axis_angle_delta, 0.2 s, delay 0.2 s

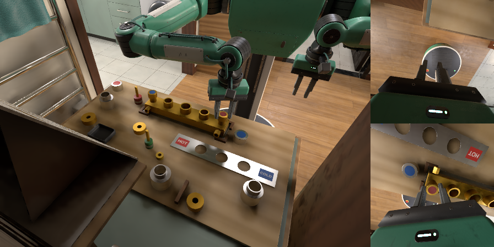R 532 -98 86, 1 0 -100, 31 -95 0, 32. L 380 141 118, 0 0 -100, -16 -99 0, 26. Camera 1075 -76 560, -69 -19 -70, -27 96 1

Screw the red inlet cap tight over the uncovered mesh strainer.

right position: -0.1 0.0 0.0; rotation: 0.01 0.00 -1.00 52.2; gripper: 2.0
left position: 0.0 0.0 0.0
